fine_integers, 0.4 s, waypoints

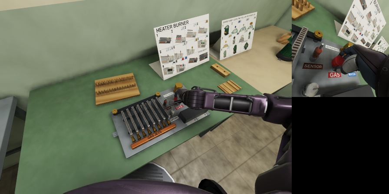R 469 -144 38, 6 3 -100, 100 0 6, 27, tips 15 24 106, 21 65 107, 2 61 105, -8 33 55, -18 33 50. Base. Camera 120 2 532, 59 4 -80, 6 -100 0
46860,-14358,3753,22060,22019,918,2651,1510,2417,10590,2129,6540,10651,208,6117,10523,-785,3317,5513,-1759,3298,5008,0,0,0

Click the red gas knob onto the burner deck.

46866,-14363,2614,22111,22095,712,3091,1497,2078,10598,2121,6901,10658,175,6443,10549,-790,3356,5442,-1745,3306,5011,7,7,2
